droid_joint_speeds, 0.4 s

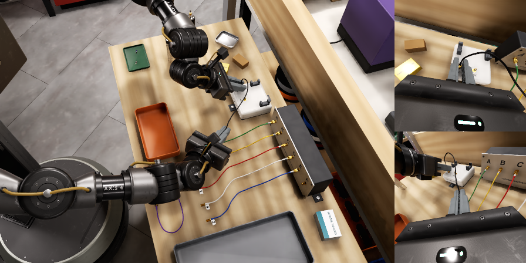R joints 63 -17 -77 23 -26 26 -137, 648 242 879, 19 92 -34, 98 -21 0, 1. L joints 58 46 -74 93 -55 -74 -33, 640 425 859, 64 49 -59, 61 -79 -1, 9. Torso joints 742. Camera 770 -270 1758, -19 47 -86, 94 35 -1

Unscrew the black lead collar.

[0.00, 0.00, 0.00, 0.00, 0.00, 0.00, 0.00, 1.00, 0.14, 0.13, -0.33, 0.10, 0.41, 0.17, -0.25, 0.79, 0.001]
